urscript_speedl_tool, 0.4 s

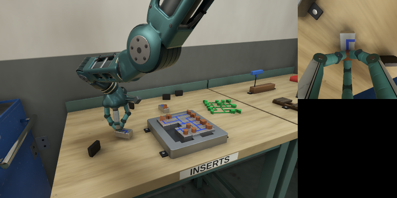R -132 323 564, 0 100 0, -78 0 -62, 5, tips 0 -10 150, 9 5 151, -11 6 152. Base. Camera 366, -2 36 93, 100 5 0

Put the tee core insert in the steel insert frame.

speedl(in_tool([-0.039, -0.018, -0.165, -0.02, 0.01, 0.54]), a=5)
rq_move(191)
set_thumb([-0.003, 0.011, -0.014])
set_index([-0.015, -0.007, -0.020])
set_middle([0.012, -0.006, -0.024])
set_base([0.000, 0.000, 0.000])
